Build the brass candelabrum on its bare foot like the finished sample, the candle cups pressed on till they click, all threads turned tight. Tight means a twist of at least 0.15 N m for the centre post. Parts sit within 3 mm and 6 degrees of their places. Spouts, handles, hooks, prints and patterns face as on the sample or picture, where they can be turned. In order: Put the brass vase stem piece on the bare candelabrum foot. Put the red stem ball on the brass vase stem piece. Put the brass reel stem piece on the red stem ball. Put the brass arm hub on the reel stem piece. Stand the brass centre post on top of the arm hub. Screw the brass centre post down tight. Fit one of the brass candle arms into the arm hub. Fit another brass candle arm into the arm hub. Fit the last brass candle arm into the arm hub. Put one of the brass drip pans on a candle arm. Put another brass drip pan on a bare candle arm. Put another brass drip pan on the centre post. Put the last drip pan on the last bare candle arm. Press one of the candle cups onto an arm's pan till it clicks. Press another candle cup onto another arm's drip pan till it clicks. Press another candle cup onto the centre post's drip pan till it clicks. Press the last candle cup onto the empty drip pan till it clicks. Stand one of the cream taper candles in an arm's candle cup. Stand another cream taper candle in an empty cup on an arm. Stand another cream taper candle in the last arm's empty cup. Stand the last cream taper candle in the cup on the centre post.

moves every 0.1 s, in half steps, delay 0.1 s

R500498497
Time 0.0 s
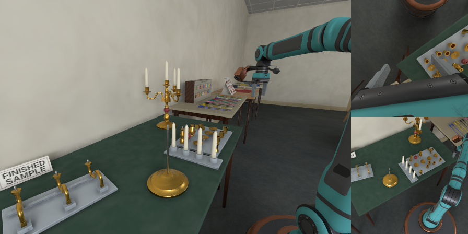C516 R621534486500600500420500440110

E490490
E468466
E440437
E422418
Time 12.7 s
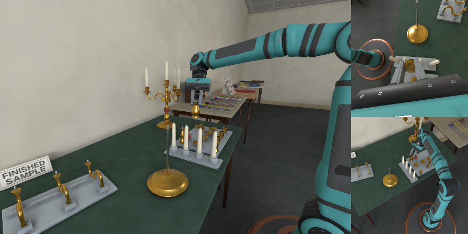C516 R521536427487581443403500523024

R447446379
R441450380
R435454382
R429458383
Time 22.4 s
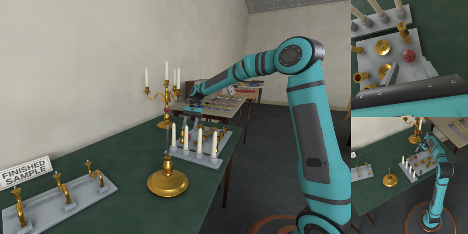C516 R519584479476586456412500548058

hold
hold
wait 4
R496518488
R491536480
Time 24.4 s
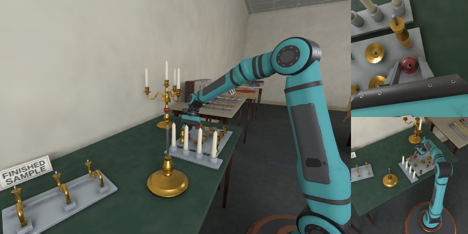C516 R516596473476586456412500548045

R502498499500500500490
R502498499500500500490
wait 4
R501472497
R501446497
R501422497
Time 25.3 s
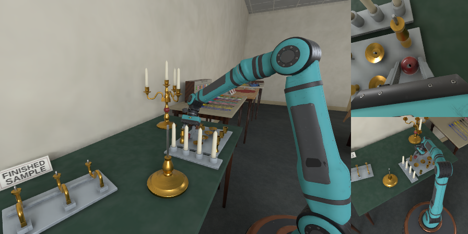C516 R516596473476586456412500548045

R502412499
R500410500
R499410498
R497408490
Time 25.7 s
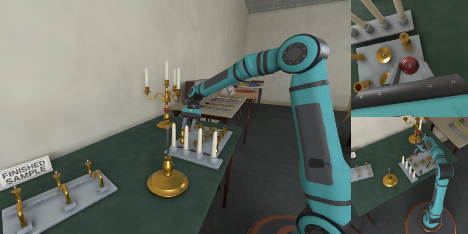C516 R516585472476587456412500548045

R494406476500498500500
R490400453
R483400427500496500500
R478410403
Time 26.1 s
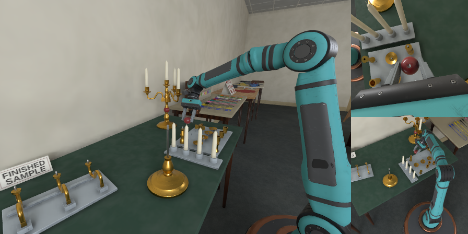C516 R515568470476587456412500547045

R472428384500496500500
R468444374498496501500
R468450368
R467452369498496501500
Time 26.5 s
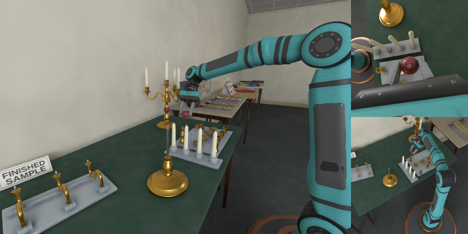C516 R511555453478587456411500546045

R469452368
R468454369
R469452368500498500500
R466452367498496501500
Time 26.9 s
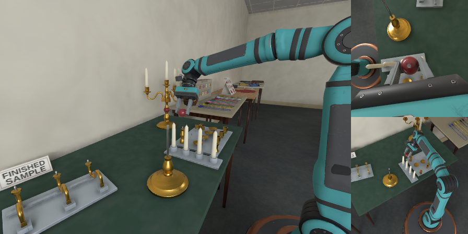C516 R505548431478587455410500544045

R466454367
R467454367499496503500
R468454367
R469452367
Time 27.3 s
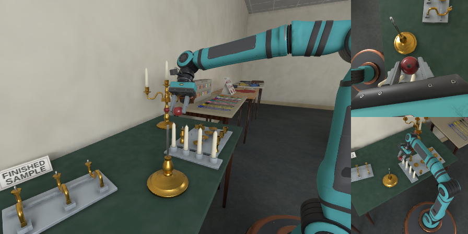C516 R499541410479587455409500542045

R468454369500498500500
R467458370498496501500
R469468375
R476498403
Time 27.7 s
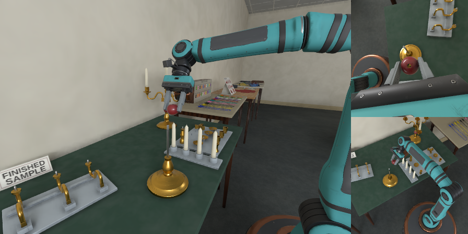C516 R494534389479587455409500541045

R487526440
R495532474
R500522491
hold
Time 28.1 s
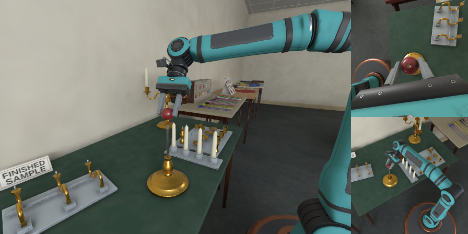C516 R491536376480586454408500540045

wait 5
R504496500
hold
hold
hold
hold
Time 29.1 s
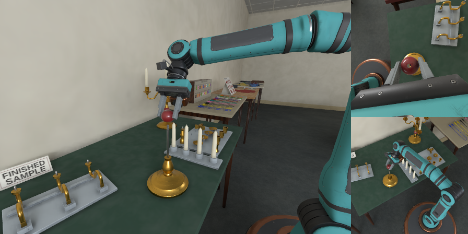C516 R491537376480586454408500540045

hold
R502500499
R502504499
R502508499
R504510498
R504512498
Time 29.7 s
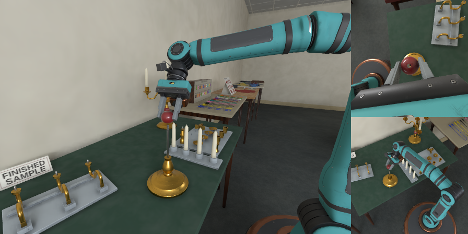C516 R491538376480586454408500540045

R504512498
R502512499
R502512499
R502512499
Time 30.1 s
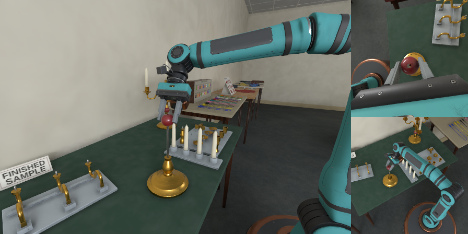C516 R491540376480586454408500540045

R504512500
R504512500
R503512501
R502512499
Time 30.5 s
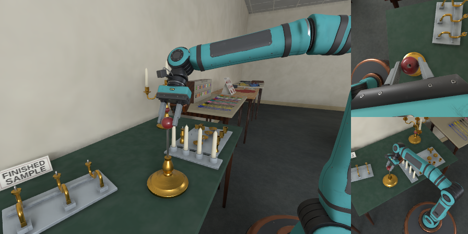C516 R491543376480586454408500540045

R502510499
hold
hold
hold
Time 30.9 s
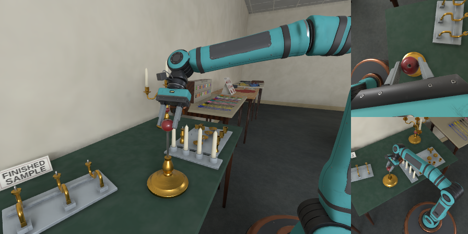C516 R491545375480586454408500540045

hold
R503520501
R503544501
R502566499
R502574499
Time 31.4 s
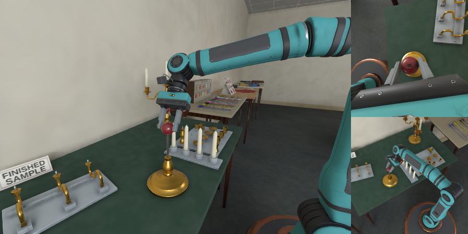C516 R491549376480586454408500540045

R504578498
R504578500
R504570500
R504558500
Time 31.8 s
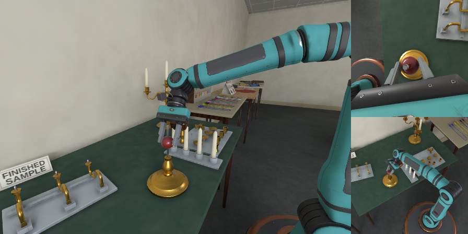C516 R491562375480586454408500540045

R502544499
R502532499
R502518499
R503506501500500500513
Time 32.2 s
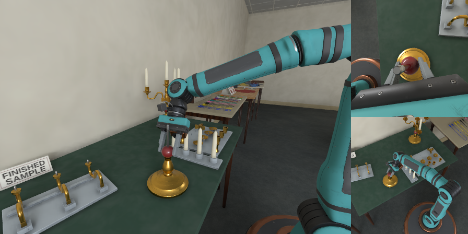C516 R491570375480586454408500540045

hold
hold
R502498499
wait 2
R508470514
